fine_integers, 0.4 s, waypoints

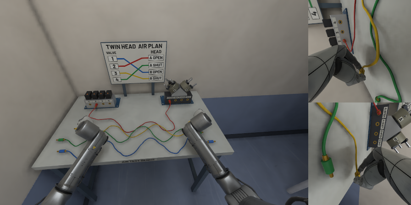R 602 -448 891, 7 -79 -61, 98 17 -10, 2, tips 16 37 134, 19 62 136, 7 47 72, -11 45 63. L 685 349 889, 21 81 -55, -95 31 10, 2, tips 16 -37 135, 19 -63 137, 7 -47 72, -11 -44 64. Base. Camera 139 -16 1483, 76 -14 -64, -18 -98 0
60229,-44815,89092,14840,18503,-8454,196,1626,3670,13423,1850,6244,13593,711,4727,7173,-1119,4486,6311,68472,34861,88909,-12814,18758,8099,158,1630,-3727,13480,1891,-6276,13665,678,-4735,7239,-1070,-4384,6383,0,0,0

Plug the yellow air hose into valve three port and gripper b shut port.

63826,-43407,90610,9726,22554,-8159,0,2023,6960,11938,2355,2906,11917,712,4830,6775,-1119,4586,6011,71469,31968,90518,-7052,20977,8161,0,2035,-7250,11870,2365,-2782,11767,680,-4839,6744,-1070,-4484,6083,-25,0,1
